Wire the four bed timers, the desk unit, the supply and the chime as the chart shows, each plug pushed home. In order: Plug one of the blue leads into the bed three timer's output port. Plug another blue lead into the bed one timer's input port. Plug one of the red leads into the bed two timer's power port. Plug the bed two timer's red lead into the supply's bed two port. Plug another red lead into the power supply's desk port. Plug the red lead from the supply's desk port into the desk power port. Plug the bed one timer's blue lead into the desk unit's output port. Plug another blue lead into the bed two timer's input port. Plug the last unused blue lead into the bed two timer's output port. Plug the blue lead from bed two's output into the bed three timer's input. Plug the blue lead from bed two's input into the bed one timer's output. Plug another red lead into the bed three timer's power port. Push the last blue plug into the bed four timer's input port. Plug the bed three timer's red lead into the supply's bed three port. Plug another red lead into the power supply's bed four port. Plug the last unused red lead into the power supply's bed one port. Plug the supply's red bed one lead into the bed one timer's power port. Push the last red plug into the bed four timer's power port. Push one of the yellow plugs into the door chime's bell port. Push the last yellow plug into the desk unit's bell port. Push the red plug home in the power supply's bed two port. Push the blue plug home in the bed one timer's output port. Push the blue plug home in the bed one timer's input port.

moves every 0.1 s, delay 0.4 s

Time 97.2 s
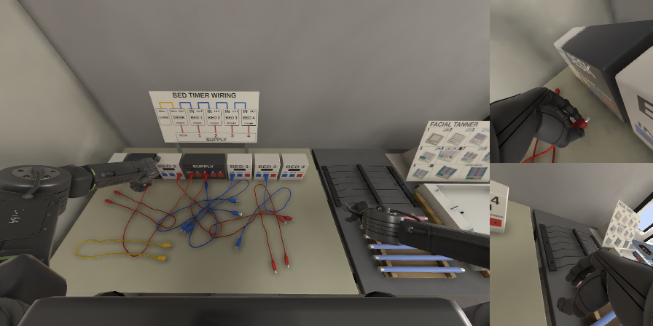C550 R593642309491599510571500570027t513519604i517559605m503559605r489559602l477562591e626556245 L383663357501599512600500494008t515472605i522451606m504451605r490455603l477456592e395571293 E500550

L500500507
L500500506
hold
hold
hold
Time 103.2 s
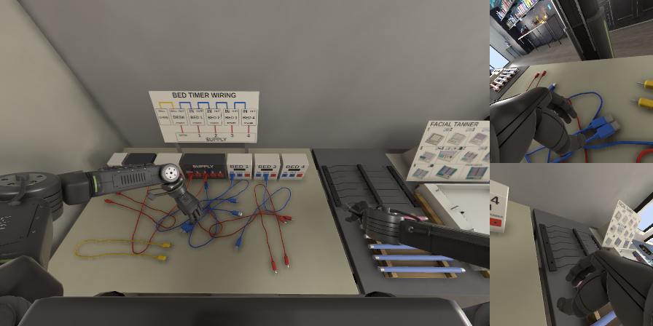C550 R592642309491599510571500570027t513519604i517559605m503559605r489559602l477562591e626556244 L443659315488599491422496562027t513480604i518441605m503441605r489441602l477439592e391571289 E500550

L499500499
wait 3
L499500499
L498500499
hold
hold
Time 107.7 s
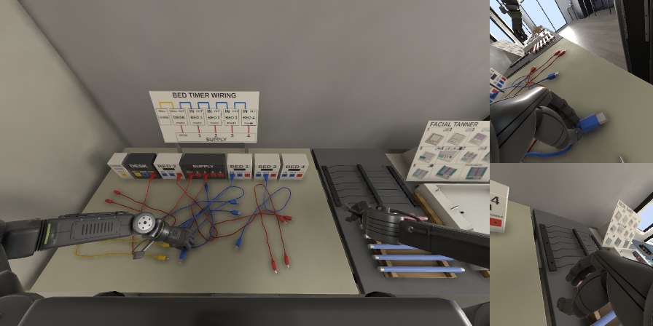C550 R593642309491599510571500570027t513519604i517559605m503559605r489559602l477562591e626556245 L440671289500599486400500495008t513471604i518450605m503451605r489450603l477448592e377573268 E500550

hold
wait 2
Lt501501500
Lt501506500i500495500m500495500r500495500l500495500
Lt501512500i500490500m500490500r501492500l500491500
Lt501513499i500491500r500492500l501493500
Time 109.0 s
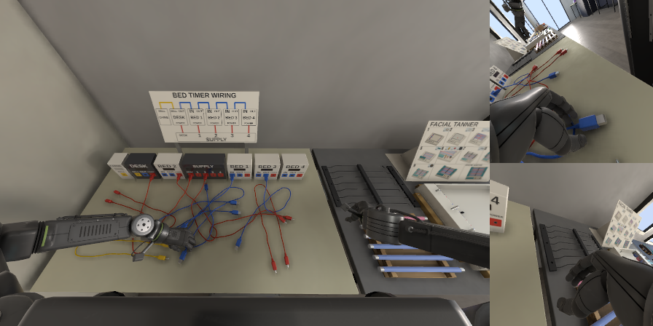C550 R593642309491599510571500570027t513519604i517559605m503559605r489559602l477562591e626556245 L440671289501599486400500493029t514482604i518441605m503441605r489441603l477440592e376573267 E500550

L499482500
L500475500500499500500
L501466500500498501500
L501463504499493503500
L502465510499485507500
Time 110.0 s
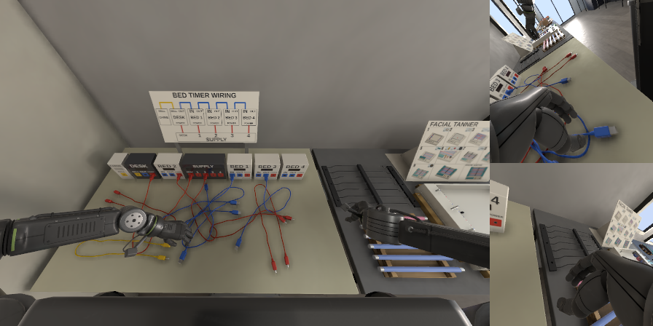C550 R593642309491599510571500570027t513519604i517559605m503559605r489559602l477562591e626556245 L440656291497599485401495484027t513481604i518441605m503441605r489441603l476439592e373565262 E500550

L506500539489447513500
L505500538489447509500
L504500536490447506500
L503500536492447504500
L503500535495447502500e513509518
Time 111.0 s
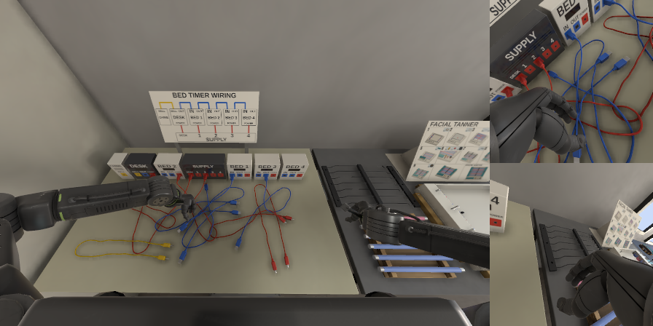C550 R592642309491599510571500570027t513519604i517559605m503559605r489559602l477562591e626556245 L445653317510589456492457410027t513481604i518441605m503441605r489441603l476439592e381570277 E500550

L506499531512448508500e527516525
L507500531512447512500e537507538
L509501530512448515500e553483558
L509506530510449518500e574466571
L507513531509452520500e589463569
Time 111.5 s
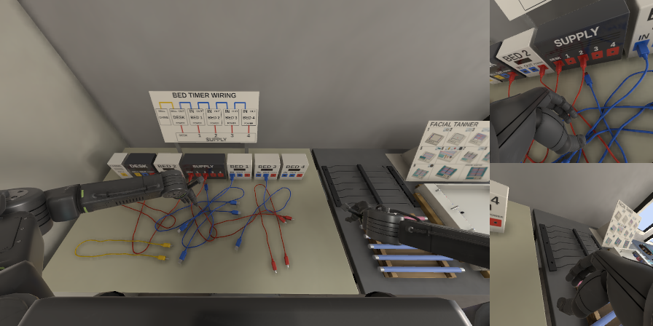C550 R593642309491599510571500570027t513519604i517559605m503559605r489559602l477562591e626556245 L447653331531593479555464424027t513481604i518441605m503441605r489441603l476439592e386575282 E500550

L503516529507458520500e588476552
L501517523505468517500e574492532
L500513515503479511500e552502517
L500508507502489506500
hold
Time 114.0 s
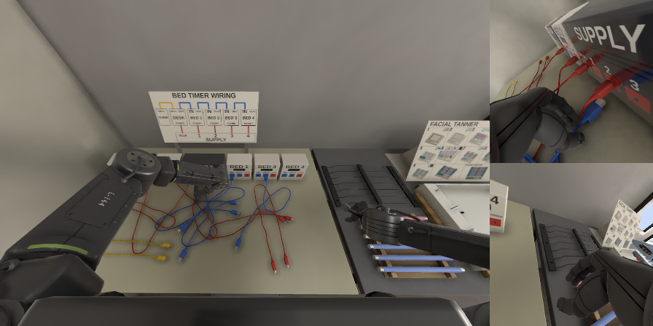C550 R592642308490599510571500570027t513519604i517559605m503559605r489559602l477562591e625556245 L450671350500599514600500498019t512478605i518447605m503446605r489446602l476444592e431577309 E500550

hold
Lt500497500i500501500m500502500r500502500l500504500
Lt500496500i500506500m500505500r500504500l500506500
Lt500496500i500507499l500506500
Lt500496500i500506500m500505500r500504500l501507499
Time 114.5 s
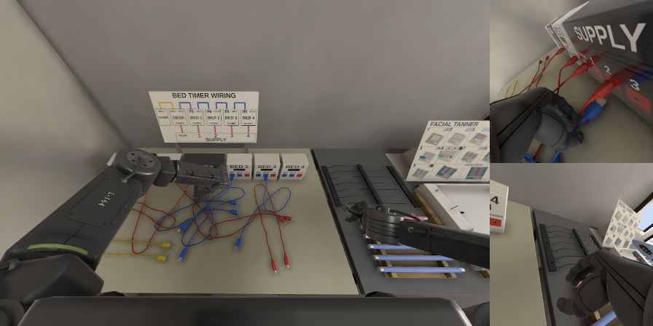C550 R592642308490599510571500570027t513519604i517559605m503559605r489559602l477562591e625556245 L450671350500599514600500498018t513476604i518444606m503446605r489446602l476444592e431577309 E500550

Lt500496500i500506500m500505500r500504500l501507500
Lt500496500i500505500m500505500r500504500l500506500
Lt500496500i500506500m500505500r500504500l500505500
Lt500495500i500507499m500505500r500504500l500506500
Lt500494500i500507498m500505500r500504500
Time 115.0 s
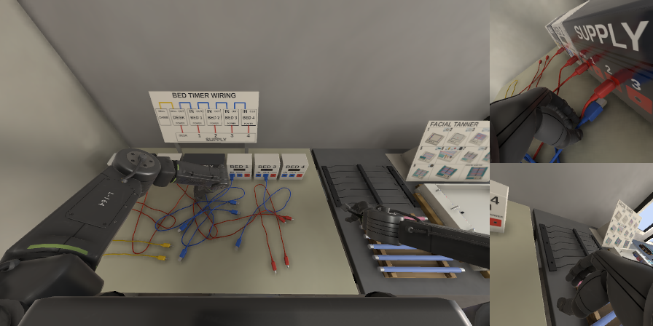C550 R592642308490599510571500570027t513519604i517559605m503559605r489559602l477562591e626556245 L450672350500599514600500498008t513471604i518451605m503451605r489450602l477452592e432577309 E500550

Lt500493500i500507498m500506500r501505500
Lt500494499i499504499m500502499r501506500
L500501499t501487496i499509497m501504498
Lt502478492i498513495m501507497r500503500
Lt503474489i498515493m501508496
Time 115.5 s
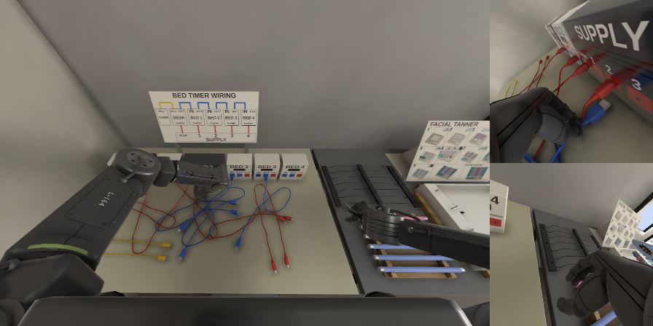C550 R592642308490599510571500570027t513519604i517559605m503559605r489559602l477562591e626556245 L450672350500599514600500498000t512469606i518456606m503457606r489456602l476460592e432577309 E500550

hold
Lm501508496
hold
hold
hold
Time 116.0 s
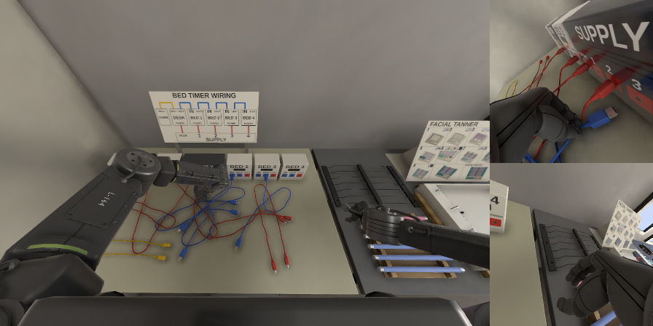C550 R592642309490599510571500570027t513519604i517559605m503559605r489559602l477562591e626556245 L450671350500599514600500498000t512468606i518457606m503458606r490462602l477461592e432577309 E500550

hold
L499500499500501500500
L501500495500505500500
L503500489500511500500e496493502
L506500480500521500500
L508500472500529500500
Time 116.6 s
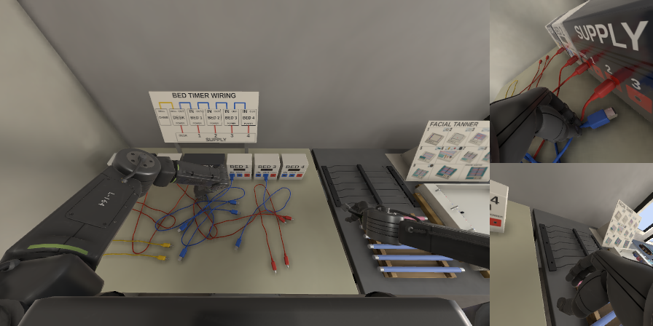C550 R592642309490599510571500570027t513519604i517559605m503559605r489559602l477562591e626556245 L450672350500599514600500498000t512467606i518457606m505459606r490462602l477461592e432577309 E500550

L508500471500529499500
L507500476500524499500e484497497
L504500485500515499500e487502496
L502500492
L501500496500503500500
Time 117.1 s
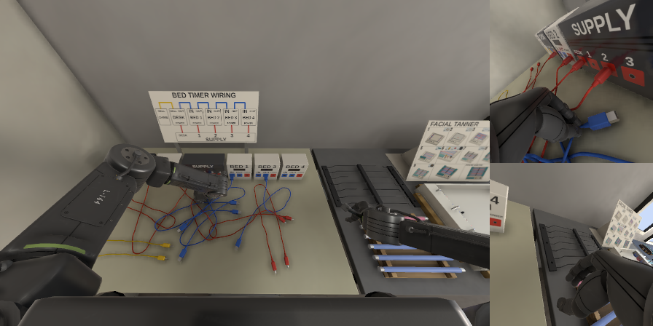C550 R592642308490599510571500570027t513519604i517559605m503559605r489559602l477562591e626556244 L452671344503599514597501476000t512467606i518457606m505459606r490462602l477461592e429574310 E500550

hold
hold
L499500499
L498500499500499500500
L497500501500494500500
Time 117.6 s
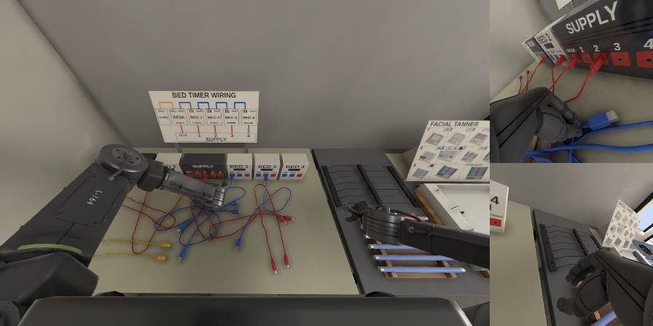C550 R592642308490599510571500570027t513519604i517559605m503559605r489559602l477562591e626556244 L454671339506599513591500459000t512467606i518457606m505459606r490462602l477461592e425573309 E500550

L495500502500489500500
L493500503500484500500
L493500503500483500500
L494500502500487500500
hold
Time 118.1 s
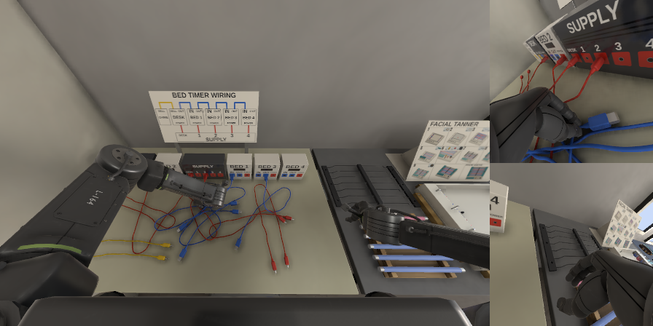C550 R592642308490599510571500570027t513519604i517559605m503559605r489559602l477562591e626556244 L453671340505599513592500462000t512467606i518457606m505459606r490462602l477461592e425574309 E500550

hold
hold
hold
Lt503479491i499512495m499506497r500498500l499497500
Lt501492496i500501499m499497499r499490501l498490501
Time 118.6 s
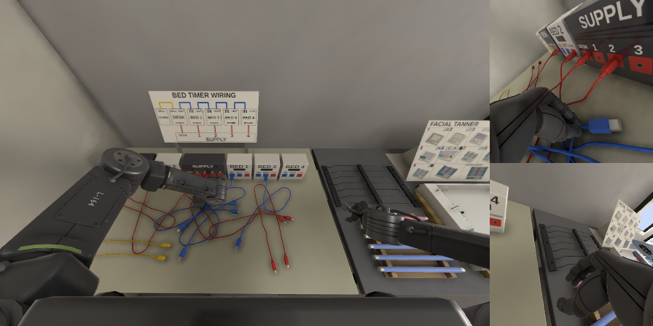C550 R592642309490599510571500570027t513519604i517559605m503559605r489559602l477562591e626556244 L451671341503599513598500478000t512467606i518457606m505459606r490462602l477461592e425575308 E500550

Lt500507499i500488500m499489500r499482501l499483500
Lt500513499i500484500m500485500r499479501l500479500
Lt500515499i499482499m500486499r501487500l502486499
Lt500510500i499491499m500489499r501494499l501494499
Lt500504500i499497500l501499499
Li500501500m500497500
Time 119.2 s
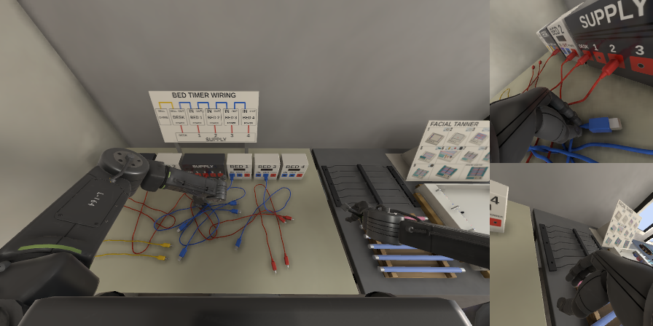C550 R592642308490599510571500570027t513519604i517559605m503559605r489559602l477562591e626556244 L451671341503599514598500479000t513467605i519455606m504456605r489453603l475452593e425576308 E500550

Lt500499500
Li500501500m500501501
L499499499
hold
L499496499
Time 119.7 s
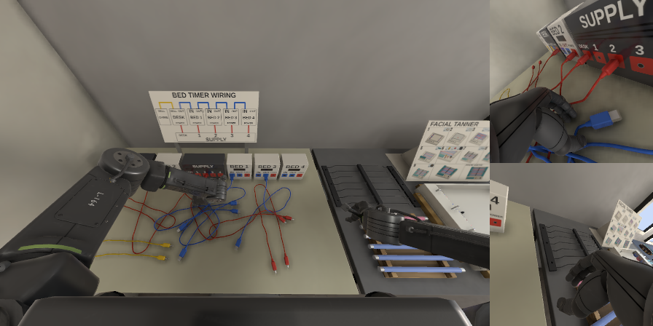C550 R592642308490599510571500570027t513519604i517559605m503559605r489559602l477562591e626556244 L451671341503599514598500479029t513481604i518440605m504440605r490440602l477439591e425576308 E500550

L499493498
L499488498
L499483498
L499476499e494481504
L499468500500501500500e496470507
L500469501500504500500e497469507
L501479503500510500500
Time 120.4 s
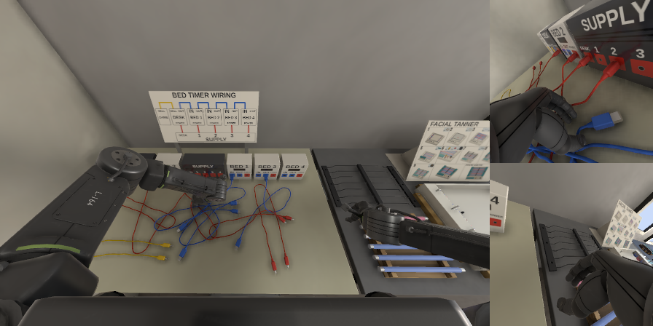C550 R592642308490599510571500570027t513519604i517559605m503559605r489559602l477562591e626556244 L451670340503599514598500479027t513480604i518441605m504441606r490440602l477439591e424574308 E500550

L502492504500514500500
L502504504500514500500
L501508503500511500500
L500507501500507500500
hold
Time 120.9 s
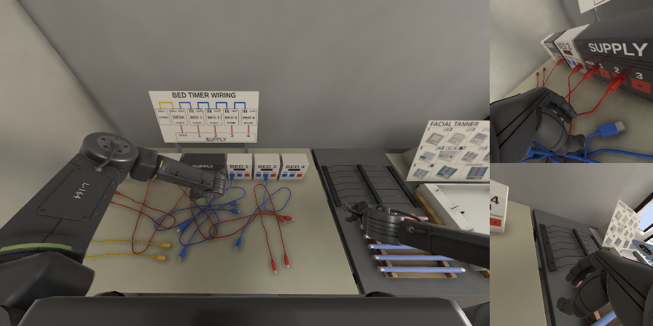C550 R592642308490599510571500570027t513519604i517559605m503559605r489559602l477562591e626556244 L452659341503599514597500475027t513480604i518441605m504441606r490440602l477439591e422565310 E500550

hold
hold
hold
L503502506500503500500
L507506512500507500500
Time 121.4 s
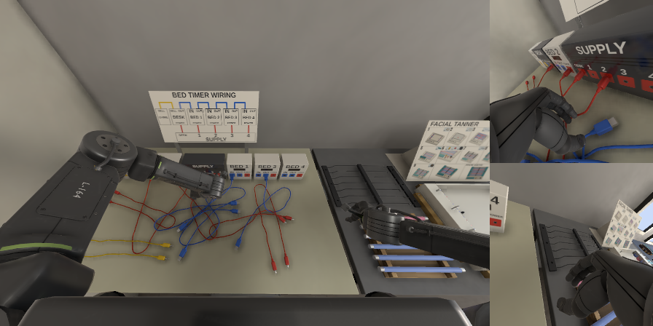C550 R592642308490599510571500570027t513519604i517559605m503559605r489559602l477562591e626556244 L453661342505599513592500461027t513480604i518441605m504441606r490440602l477439591e422565310 E500550

L510512517500510500500
L511517518500511500500e509518498
L508520514500508500500e508522496
L505521509500506499500e504524494
L502518504501503499500e502522494
L500514501e500518494
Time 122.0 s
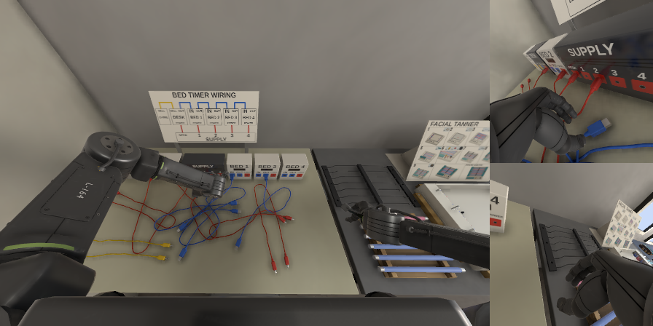C550 R592642308490599510571500570027t513519604i517559605m503559605r489559602l477562591e626556244 L454663345506599512590500456027t513480604i518441605m504441606r490440602l477439591e424566311 E500550

L499508500e499512496
hold
L499501499500500500500
hold
hold
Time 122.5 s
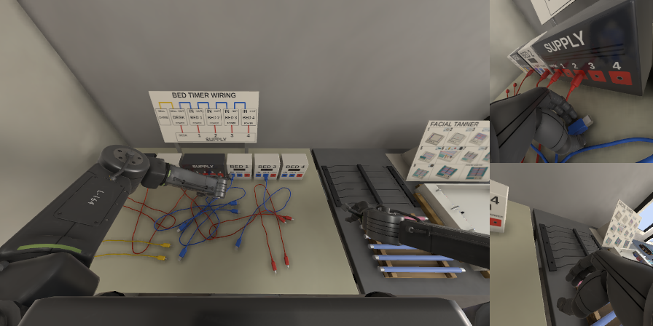C550 R592642308490599510571500570027t513519604i517559605m503559605r489559602l477562591e626556244 L457670349507599512586500449027t513480604i518441605m504441606r490440602l477439591e426575309 E500550

hold
Lt500496500i500505500m500505500r500505500l500505500
hold
Lt500496500m500506500r500505500l500505500
Lt500496500i500505500m500506500r500505500l500505500
Lt500496500i500505500m500505500r500505500l500505500
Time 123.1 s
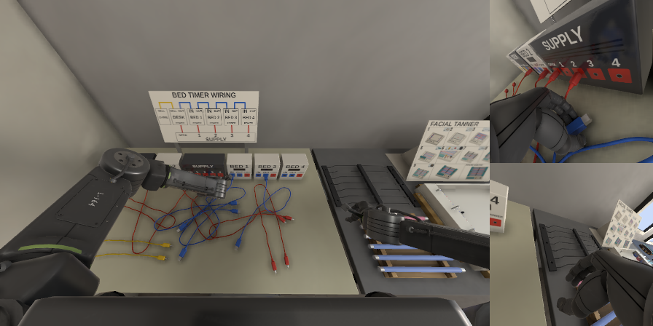C550 R592642308490599510571500570027t513519604i517559605m503559605r489559602l477562591e626556244 L457671349507599512586500449027t513480604i518441605m504441605r490440602l477439591e426576308 E500550

Li500505500m500506500r500505500l500505500
L500500499t500501500i500505500m500501500r500505500l500505500
Lt501490497i500505498m500503498r500505500l500505500
Lt502478492i499510496m500505497
Lt503470487i499513494m500508496
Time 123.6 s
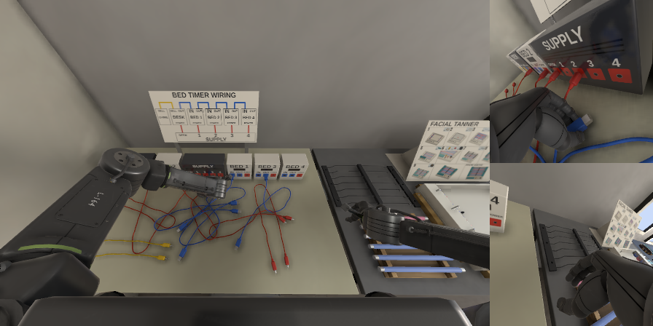C550 R592642308490599510571500570027t513519604i517559605m503559605r489559602l477562591e626556244 L457671349507599512586500449014t513475605i518448605m504449606r490449602l476447592e426576308 E500550

Li499514494
Li499516493m500509496r500502500
hold
Lm501510496
Li501517493r501504498
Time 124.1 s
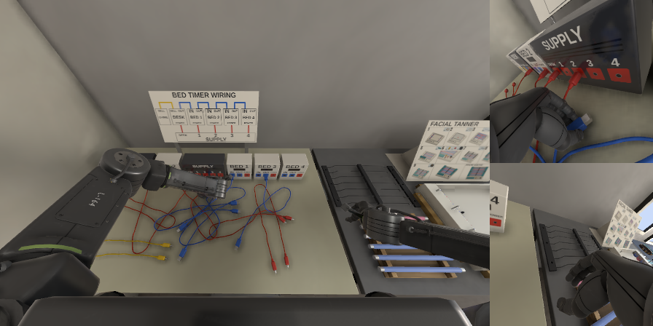C550 R592642308490599510571500570027t513519604i517559605m503559605r489559602l477562591e626556244 L457671349507599512586500449010t513472604i517449605m503450605r490454602l476453592e426576308 E500550

hold
L499496499
L499489499t502472487r500503499l500502500
L495478500500499500500
L488467500500497500500
L474463500500494500500
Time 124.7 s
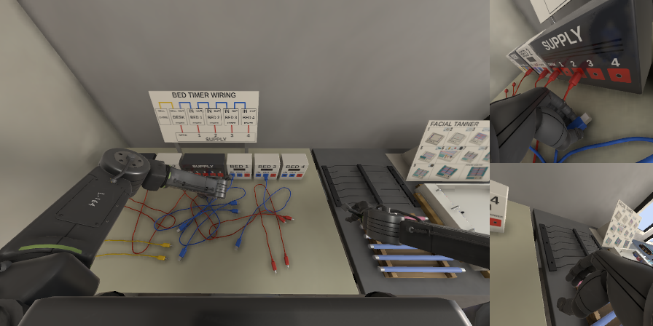C550 R592642308490599510571500570027t513519604i517559605m503559605r489559602l477562591e626556244 L457671349507599512586500449010t514472604i517449605m504450605r490456602l476453592e426576308 E500550

L456465501500489500500e465473494
L439474502500486500500e459477488
L426485502500483500500e457482483
L419493502500483500500e458488480
L416497502500484500500e462492479
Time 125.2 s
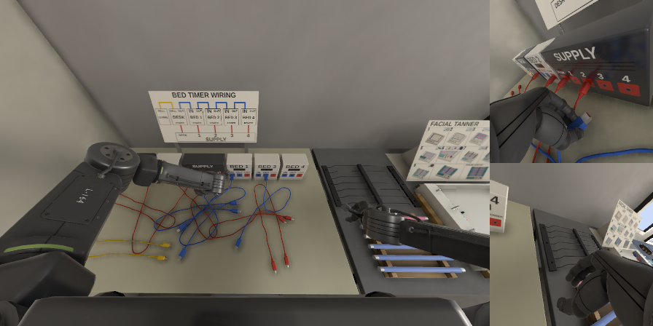C550 R592642308490599510571500570027t513519604i517559605m503559605r489559602l477562591e625556244 L454663349507599512587500451010t514472604i517449605m504450605r490456602l476455592e420570308 E500550

L415499502500485500500e464495477
L415499502500487500500e463500472
L414500502500488501500
L414500502500490501500
L416502502500492501500e476509475
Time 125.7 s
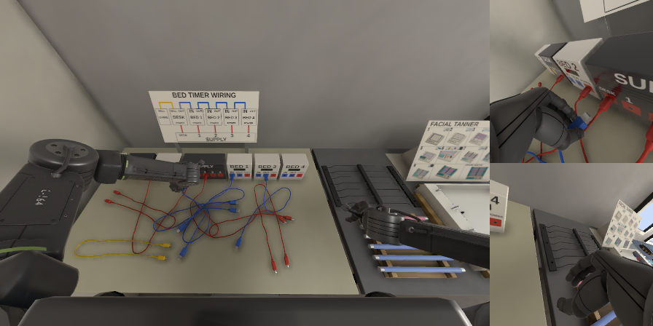C550 R592642308490599510571500570027t513519604i517559605m503559605r489559602l477562591e626556244 L427657351504599513595500470010t515472604i517449605m504450605r490457602l476455592e404564302 E500550

L420507502501494500500e483511481
L432512501501496500500
L448514501501497501500
L467513500
hold
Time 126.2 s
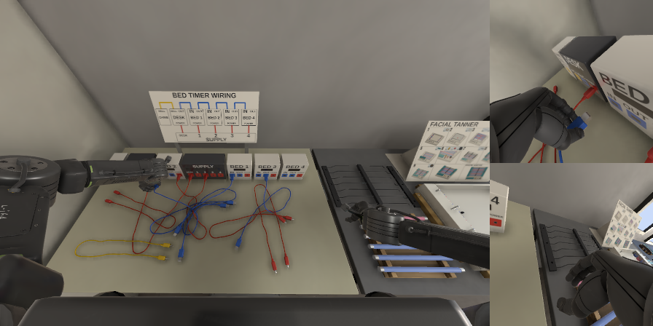C550 R593642308491599510571500570027t513519604i517559605m503559605r489559602l477562591e626556245 L394657353502599513599500486010t515472604i517449605m504450605r490457602l476455592e392564292 E500550

hold
L498500499
hold
hold
L499501505500502500500
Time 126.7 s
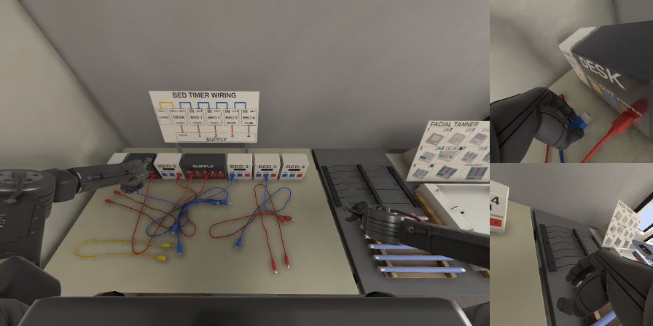C550 R593642309491599510571500570027t513519604i517559605m503559605r489559602l477562591e626556244 L374662354501599514599500490010t515472604i517449605m504450605r490457602l476455592e390569289 E500550

L499502512500505500500
L500502519500506499500
L500502522500506499500
L500501521
L500501518501503500500
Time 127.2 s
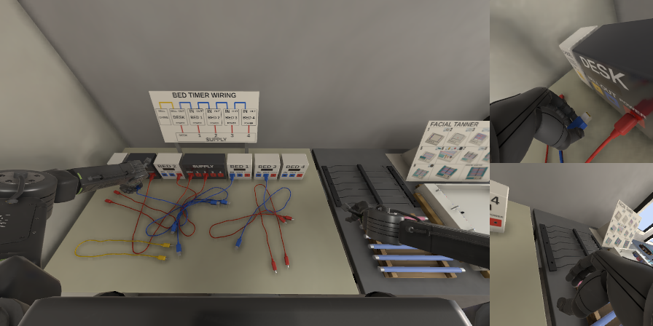C550 R593642309491599510571500570027t513519604i517559605m503559605r489559602l477562591e626556245 L374662354501599514599501490010t515472604i517449605m504450605r490457602l476455592e390569289 E500550

L500500514
L500499510
L500499507
L500499506
hold
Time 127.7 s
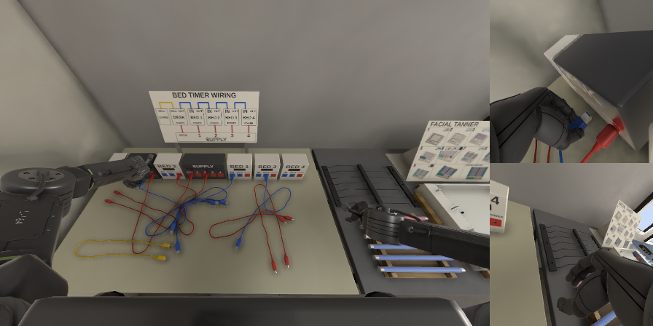C550 R592642308491599510571500570027t513519604i517559605m503559605r489559602l477562591e626556244 L374663362503599513599499483010t515472604i517449605m504450605r490457602l476455592e395572293 E500550

hold
hold
hold
hold
hold
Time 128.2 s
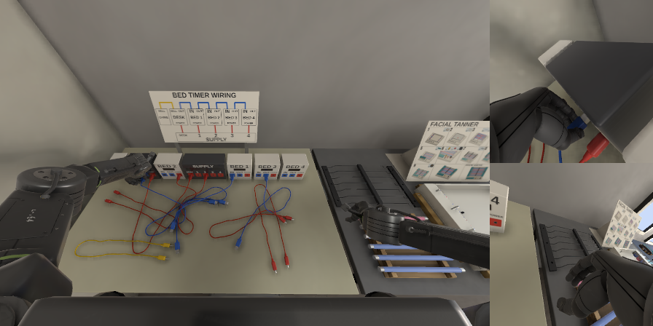C550 R593642308491599510571500570027t513519604i517559605m503559605r489559602l477562591e626556244 L374663365503599514598500482010t515472604i517449605m504450605r490457602l476455592e398574294 E500550

hold
L500499503
L500499506t503465481i499522491m500512495r501503498
L501499509t504463479i499523490m500513494r501504498
L501499510t504463478
L502499510t504462478i498524489m501513494r500503499l501501500
L502500509
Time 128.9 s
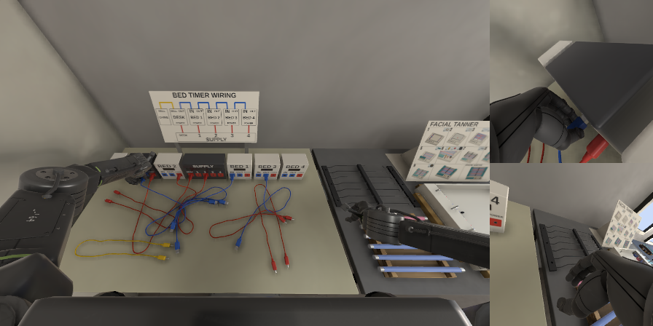C550 R593642309491599510571500570027t513519604i517559605m503559605r489559602l477562591e626556245 L374663366503599514598500482010t515472604i517449605m504451605r490457602l476455592e398574295 E500550

L502500507
hold
Lt505460477m501514493l500501500
hold
hold
